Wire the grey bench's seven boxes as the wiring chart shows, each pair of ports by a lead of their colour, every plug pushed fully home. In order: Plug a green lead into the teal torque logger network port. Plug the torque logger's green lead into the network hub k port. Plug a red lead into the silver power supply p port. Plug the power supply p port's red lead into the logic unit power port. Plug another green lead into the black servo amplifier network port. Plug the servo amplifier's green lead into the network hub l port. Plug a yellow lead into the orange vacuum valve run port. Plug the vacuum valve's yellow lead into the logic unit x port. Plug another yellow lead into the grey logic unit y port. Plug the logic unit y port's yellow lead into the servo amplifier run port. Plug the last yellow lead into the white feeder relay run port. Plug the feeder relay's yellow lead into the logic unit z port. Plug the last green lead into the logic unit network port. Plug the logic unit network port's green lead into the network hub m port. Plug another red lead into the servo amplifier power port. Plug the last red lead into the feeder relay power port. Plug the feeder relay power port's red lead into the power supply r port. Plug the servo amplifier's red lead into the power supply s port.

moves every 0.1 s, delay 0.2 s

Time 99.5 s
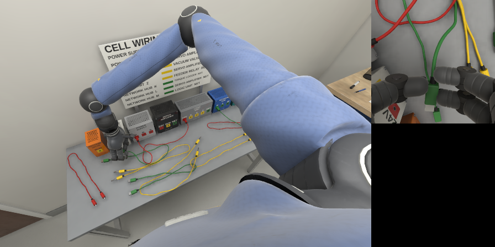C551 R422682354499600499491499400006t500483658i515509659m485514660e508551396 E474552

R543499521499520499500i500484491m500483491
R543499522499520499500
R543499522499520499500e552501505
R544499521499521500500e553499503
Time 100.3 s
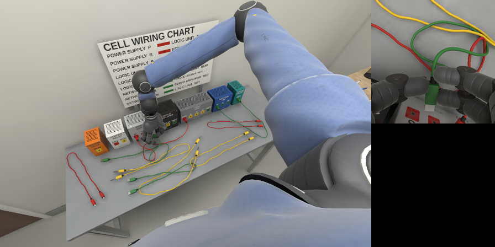C551 R461680373497600496434495425006t500484658i515509660m485514660e555549402 E474552

R541506520500514499500
R539508520500512500500
R537510518499511500500t500518489i500485492m500484492
R525511519500508500500t500515492i500488494m500487494
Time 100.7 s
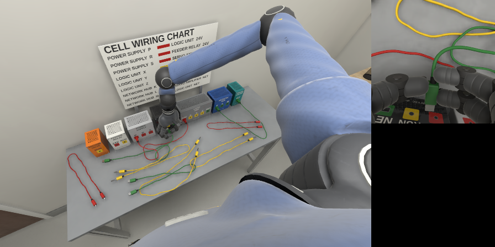C551 R480684383496600496418495444006t500484658i515509660m485514660e577552399 E474552

R511514518501504500500t500514492e510505497
R501514514
R496510509t500515491i500487493m500486493
R497505504i500488493m500487493
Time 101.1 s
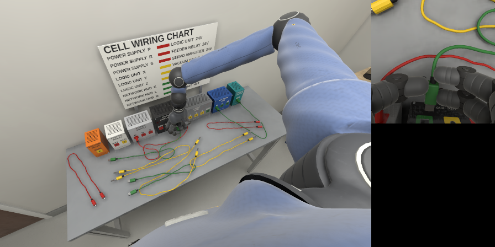C551 R489690392495600496412494452006t500483659i515510660m485514660e588555396 E474552

Rt500514492
hold
hold
hold
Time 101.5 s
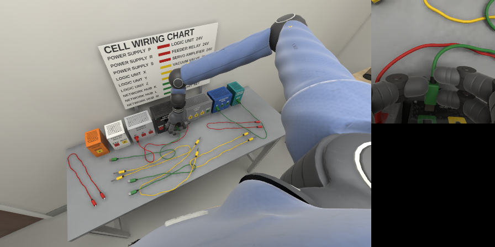C551 R488693394496600496412494452006t500483659i515510660m485514660e587556396 E474552

R498498502
R497498505
R496497505501499499500
R496497505
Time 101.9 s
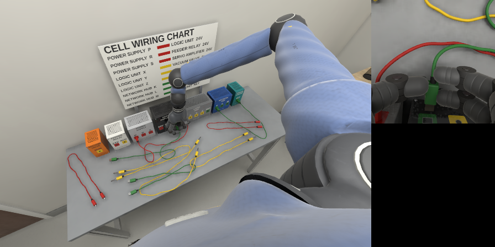C551 R488693395496600496412494452006t500483659i515510660m485514660e587556396 E474552

R497498505
R498499503
R498499502
R498500502
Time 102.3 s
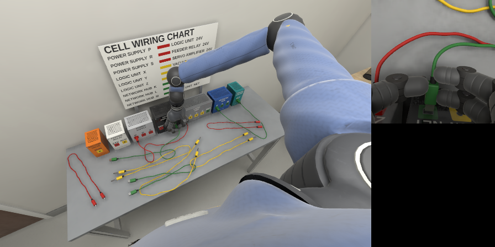C551 R487692397496600497413495451006t500483659i515510660m485514660e585556397 E474552

R498499502500500502500
R498498502499500503500
R498498503501500499500t500515491i500487493m500486493
R497498503503500496500t500517490i500486492m500485492
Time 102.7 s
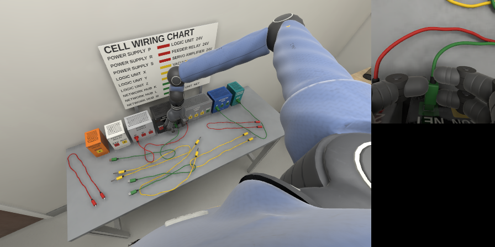C551 R486692399495600496413494452006t500483659i515510660m485514660e585556397 E474552

R497498502502500496500t500519488i500484491m500483491
Rt500520487i500484490
hold
hold
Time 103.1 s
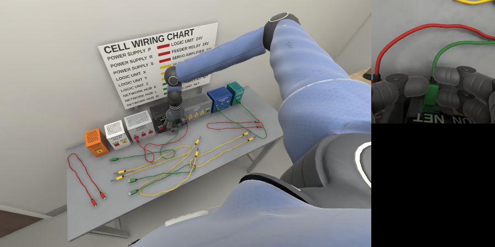C551 R486692400499600498413498451006t500483659i515509660m485513660e582556398 E474552

R498498503501500502500
R497497505501500504500
R496497507
R495497508
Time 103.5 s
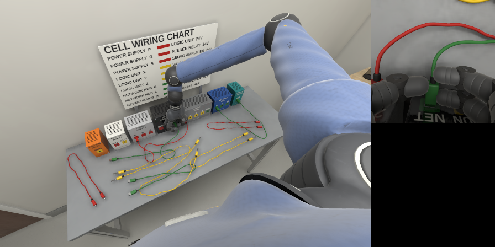C551 R485692400497600499413496451006t500484659i515509660m485514660e583556397 E474552

R495497507
hold
hold
R498498501
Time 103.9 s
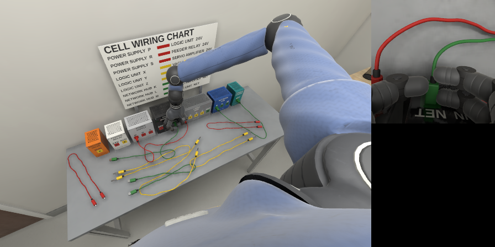C551 R485692402495600499413495451006t500484659i515509660m485514661e584557397 E474552

R500498498e501497500
R500498498t500515491i500490493m500487493
Rt500505497i500500498m500497497
Rt500498500i500508500m500504500
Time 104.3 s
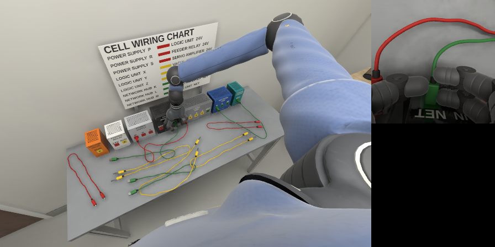C551 R485692401495600499413495451006t500484659i515509660m485514661e584556397 E474552

Rt500497500i500508500m500504499
R499498498t500497500i500508500m500504499
Rt500498500i500504500
Ri500501500m500501500
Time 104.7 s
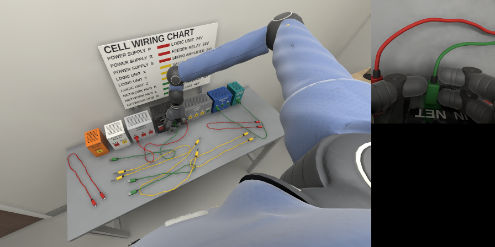C551 R485692401495600499413495451013t500481659i515517660m485517660e584555397 E474552

Ri500499500m500499500
R500495498t500501500
R500490496t500501500
R496484493
R489480489500501499500
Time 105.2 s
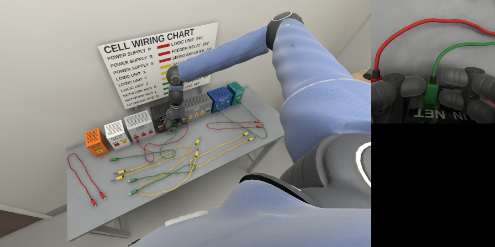C551 R485692401495600499413495451016t500480659i515518660m485518660e584555397 E474552

R476477482500502499500
R463477476500503499500t500497500i500503500m500504501e469493507
R457481473500503499500e458493508
R456486473500504499500i500503500e454497507
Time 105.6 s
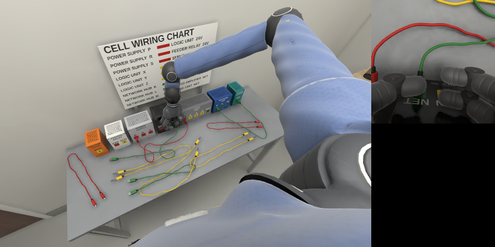C551 R479684396495600499412495453015t500480659i515518660m485518660e580552398 E474552

R456492472500505499500m500501500e453504505
R455494472500506499500e452504504
R456498470500506499500e450507501
R455498471501506500500e450508499
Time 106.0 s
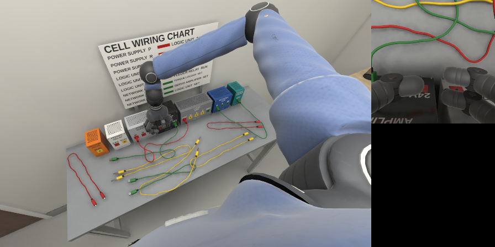C551 R460678385497600500409497459021t500478659i515521660m485521660e561550401 E474552

R454498472501506500500e449506497
R456502470500506499500e449509495
R454498472500506500500e451507493
R455498472500506500500e452507491
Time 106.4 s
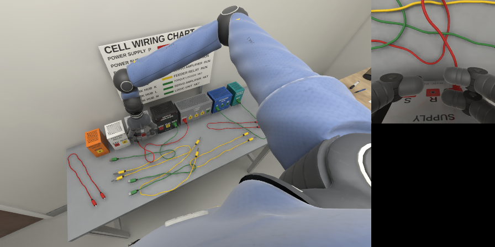C551 R440678372498600501405498467022t500477659i515522660m485521660e537553401 E474552

R456500472500506500500e452506489
R458502472500505500500e447493486
R460505475500504500500e451493485
R463507477501503500500e458503485
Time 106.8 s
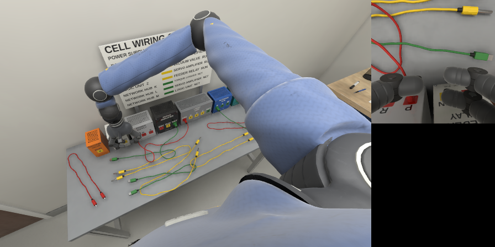C551 R421678361499600500403499477022t500477659i515522660m485521660e515555397 E474552

R471509481500502500500
R479507486500501500500
R489503492
hold
